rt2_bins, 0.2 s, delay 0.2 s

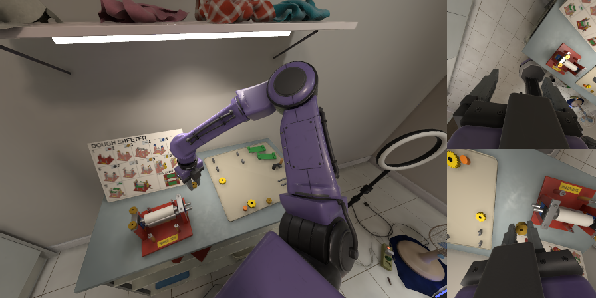R 462 -209 198, -1 -1 -100, -7 100 -1, 25. L 549 301 475, 0 0 -100, 0 -100 0, 94. Base. Head -42 42. Camera 112 -56 717, 55 -50 -67, -67 -74 0

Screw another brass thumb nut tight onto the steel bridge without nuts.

0 136 141 126 127 128 160 213 128 128 128 128 128 128 0 128 128 128 128 128
